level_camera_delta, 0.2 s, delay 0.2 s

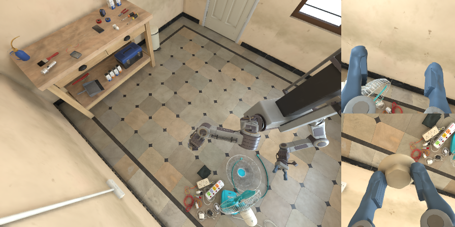R 148 896 168, 0 100 0, 100 0 -5, 30. L 801 1069 -13, -55 -15 -82, -82 -9 57, 72. Base. Camera 1884, 0 91 41, 100 0 0

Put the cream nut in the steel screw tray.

R500491500500500500491 L500491500 B500500500
